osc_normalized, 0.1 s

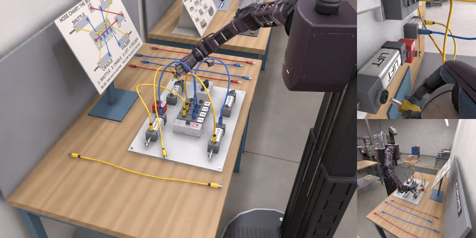R 486 -446 957, 75 -11 -65, 25 96 12, 4, tips 14 26 105, 15 47 106, 5 38 53, -8 36 47, -19 36 43. Base. Camera 392 937 1839, 5 -77 -64, -100 -6 -1

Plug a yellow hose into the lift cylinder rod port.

[-0.001, -0.004, -0.002, 0.000, 0.000, 0.000, 1.00, 0.000, 0.000, 0.000, 0.000, 0.000, 0.000, 0.000, 0.000, 0.000, 0.000, 0.000, 0.000, 0.000, 0.000, 0.000, 0.000, 0.000, 0.000]
